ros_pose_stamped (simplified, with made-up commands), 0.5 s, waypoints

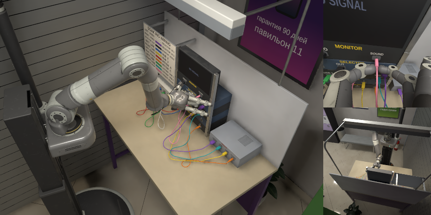R 745 73 268, 93 14 -34, 18 -98 9, 4, tips 0 -15 158, 30 122 159, 0 12 160, -30 124 157. Camera 146 -994 1338, 25 68 -69, 94 -35 0
pose: {position: {x: 0.7453, y: 0.0735, z: 0.2681}, orientation: {x: -0.812, y: -0.101, z: -0.575, w: 0.016}}
gripper: {position: 0.0036}
thumb: {thumb_x: 0.0000, thumb_y: -0.0150, thumb_z: 0.1581}
index: {index_x: 0.0303, index_y: 0.1220, index_z: 0.1594}
middle: {middle_x: 0.0000, middle_y: 0.0119, middle_z: 0.1602}
ring: {ring_x: -0.0303, ring_y: 0.1243, ring_z: 0.1574}

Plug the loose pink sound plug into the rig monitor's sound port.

pose: {position: {x: 0.7561, y: 0.0752, z: 0.2696}, orientation: {x: -0.812, y: -0.101, z: -0.575, w: 0.016}}
gripper: {position: 0.0000}
thumb: {thumb_x: 0.0000, thumb_y: -0.0069, thumb_z: 0.1528}
index: {index_x: 0.0303, index_y: 0.1096, index_z: 0.1690}
middle: {middle_x: 0.0000, middle_y: -0.0024, middle_z: 0.1522}
ring: {ring_x: -0.0303, ring_y: 0.1106, ring_z: 0.1682}
